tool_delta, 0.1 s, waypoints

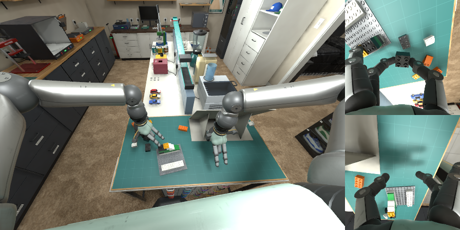R 212 583 281, 1 100 0, 23 0 -97, 59, tips 0 -39 145, 23 102 129, 0 38 146, -23 102 129. L -148 583 332, 1 100 1, -95 0 32, 24, tips 0 22 144, 23 -88 140, 0 -20 146, -23 -91 139. Base. Camera 717, 0 76 65, 100 0 0

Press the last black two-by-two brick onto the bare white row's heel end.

R500500501500500500501t500499500i500499501r500500500 L516476494500501519486t500471485i500503501m500543474r500504503 B500500500
